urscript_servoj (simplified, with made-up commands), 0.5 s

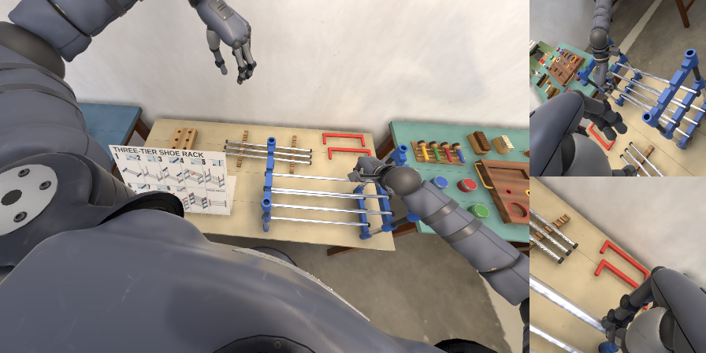R joints 42 43 -69 106 28 -57 46, 517 -134 217, 1 0 -100, 94 35 1, 0, tips 14 41 123, 24 47 124, 6 49 122, -10 41 61, -22 40 55. L joints 87 65 -71 96 123 -88 -59, 466 280 522, 0 0 -100, 8 100 0, 36, tips 14 -21 124, 24 -72 125, 6 -72 125, -10 -40 66, -22 -39 59. Torso joints 830. Base. Head 25 63. Camera 106 27 822, 41 19 -89, 42 -91 0
right: servoj([0.7352, 0.7553, -1.2090, 1.8455, 0.4892, -0.9872, 0.8029])
right: rq_move(255)
right: set_thumb([0.014, 0.041, 0.123])
right: set_index([0.024, 0.047, 0.124])
right: set_middle([0.006, 0.049, 0.122])
right: set_ring([-0.010, 0.041, 0.061])
right: set_little([-0.022, 0.040, 0.055])
left: servoj([1.5246, 1.1423, -1.2444, 1.6818, 2.1524, -1.5428, -1.0379])
left: rq_move(159)
left: set_thumb([0.014, -0.021, 0.124])
left: set_index([0.024, -0.072, 0.125])
left: set_middle([0.006, -0.072, 0.125])
left: set_ring([-0.010, -0.040, 0.066])
left: set_little([-0.022, -0.039, 0.059])
set_torso([0.830])
set_base([0.000, 0.000, 0.0000])
set_head([0.4371, 1.1000])

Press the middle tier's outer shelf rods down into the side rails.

right: servoj([0.7398, 0.7616, -1.2050, 1.8644, 0.5009, -1.0079, 0.8025])
right: set_thumb([0.016, 0.048, 0.122])
right: set_index([0.023, 0.045, 0.124])
right: set_middle([0.006, 0.049, 0.123])
right: set_ring([-0.010, 0.040, 0.063])
right: set_little([-0.021, 0.039, 0.056])
left: servoj([1.5262, 1.1434, -1.2434, 1.6833, 2.1534, -1.5440, -1.0361])
left: rq_move(187)
left: set_thumb([0.015, -0.026, 0.124])
left: set_index([0.024, -0.065, 0.125])
left: set_middle([0.006, -0.066, 0.125])
left: set_ring([-0.010, -0.040, 0.065])
left: set_little([-0.021, -0.039, 0.059])
set_base([0.000, 0.000, -0.0004])
